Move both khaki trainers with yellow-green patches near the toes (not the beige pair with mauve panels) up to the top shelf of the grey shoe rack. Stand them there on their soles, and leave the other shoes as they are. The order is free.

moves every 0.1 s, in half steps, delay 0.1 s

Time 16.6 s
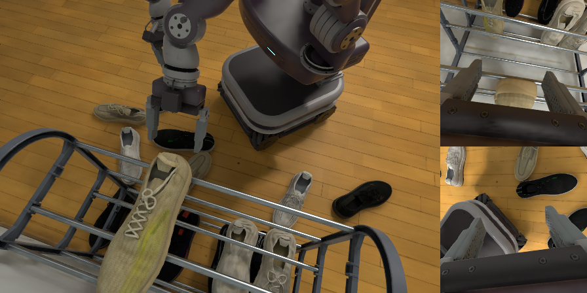C564 R467652393522593471404526510094e490547438 L471625310484581443596500472094e530541367

L457600516
L456600511
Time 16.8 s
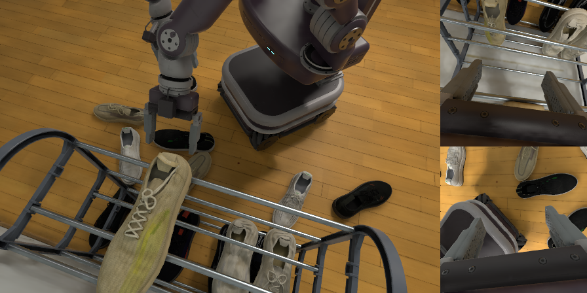C564 R467652393522593471404526510094e490547438 L466636312484581444596500473094e523547365

L457600506
L456600504
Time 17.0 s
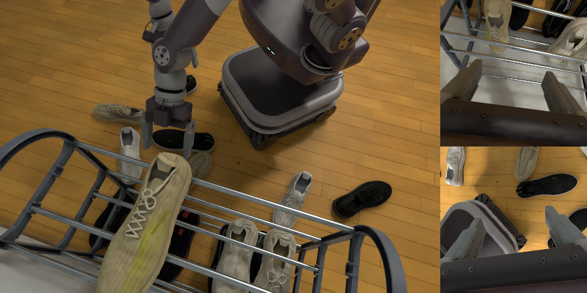C564 R467652393522593471404526510094e490547438 L463644313484581444596500473094e519550364

L459602503499502502500
L459602503
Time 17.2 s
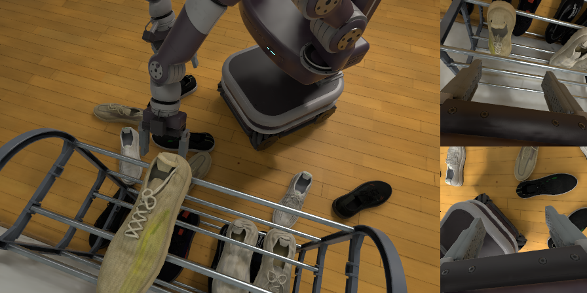C564 R467652393522593471404526510094e490547438 L458655313485581444596499473094e513558363

L462600503
L466596500498504503500
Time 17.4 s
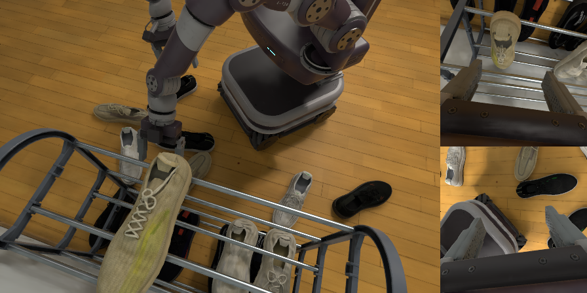C564 R467652393522593471404526510094e490547438 L454666314484581444596499472094e507567362

L471582499496504502500
L478560500
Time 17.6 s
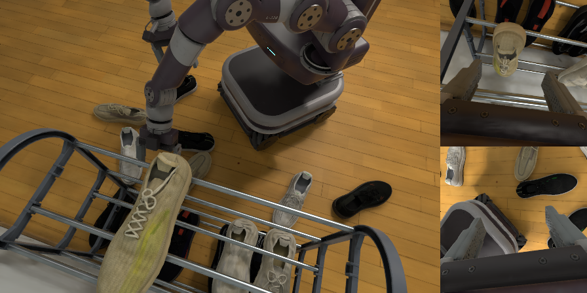C564 R467652393522593471404526510094e490547438 L450678314484581443596499471094e501581361

L487534501498502503500
L494514501
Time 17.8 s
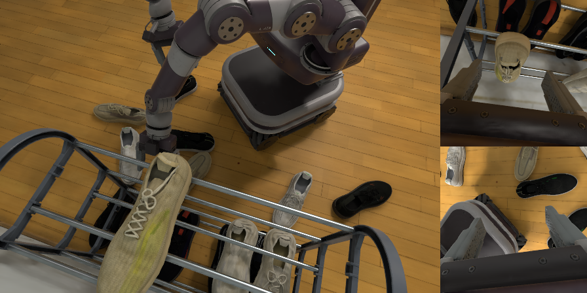C564 R467652393522593471404526510094e490546438 L448683314484580443596499471094e500583361

hold
hold
